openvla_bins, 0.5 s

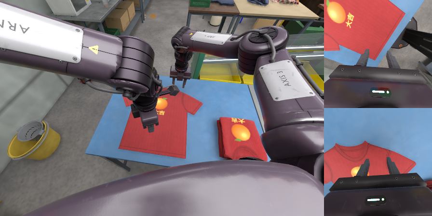R 100 -138 746, 0 56 83, 99 11 -8, 50. L -47 53 458, 0 56 83, 27 80 -53, 50. Base. Camera 622, 0 -56 -83

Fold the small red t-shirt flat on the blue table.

127 132 137 128 128 128 115 155 157 143 127 168 190 117 128 128 128
